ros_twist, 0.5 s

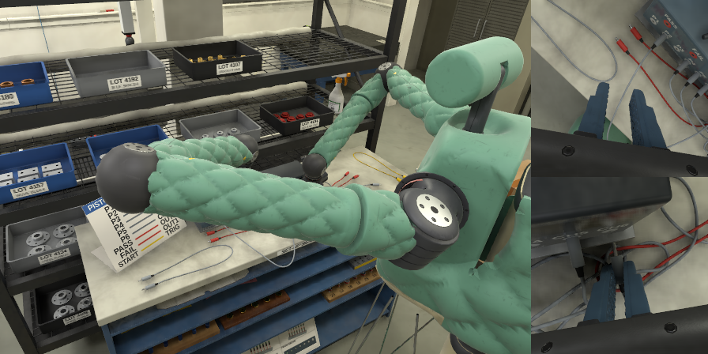R 575 -265 46, 20 -43 -88, -36 -87 34, 10. L 655 155 210, 26 5 -97, 18 -98 0, 23. Camera -20 901 957, 49 -68 -55, -80 -60 3

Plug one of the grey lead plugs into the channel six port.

right_twist: {linear: {x: 0.026, y: -0.011, z: -0.004}, angular: {x: 0.00, y: 0.00, z: 0.00}}
right_gripper: {position: 0.000}
left_twist: {linear: {x: 0.000, y: 0.000, z: 0.000}, angular: {x: 0.00, y: 0.00, z: 0.00}}
left_gripper: {position: 0.023}
